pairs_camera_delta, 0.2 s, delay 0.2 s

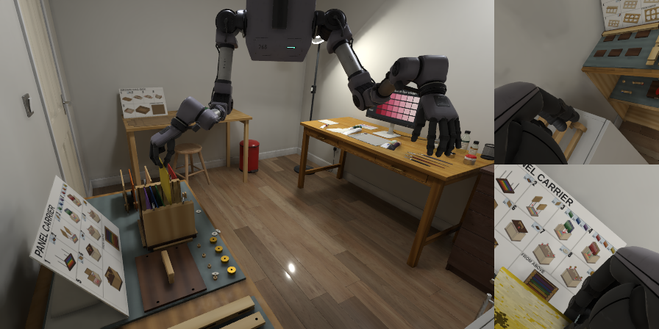R -301 -2 973, -11 93 35, -85 10 -52, 0, tips 15 41 124, 21 55 125, 5 55 125, -12 42 56, -28 39 51. L 498 -57 763, -2 92 39, 10 -39 92, 96, tips 15 12 123, 26 -105 124, 5 -106 125, -16 -106 122, -40 -102 103. Base. Camera 669, 2 -92 -39

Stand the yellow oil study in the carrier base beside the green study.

R: position x=-2 y=+47 z=+23 rotation rx=-3.8 ry=-1.6 rz=+3.5 thumb thumb_x=+3 thumb_y=+20 thumb_z=-9 index index_x=-1 index_y=-10 index_z=-4 middle middle_x=+0 middle_y=-9 middle_z=-5 ring ring_x=+0 ring_y=-1 ring_z=+0 little little_x=+0 little_y=+0 little_z=+0 | L: position x=+0 y=+0 z=+0 | base forward=+0 left=+0 turn_left=+0.0
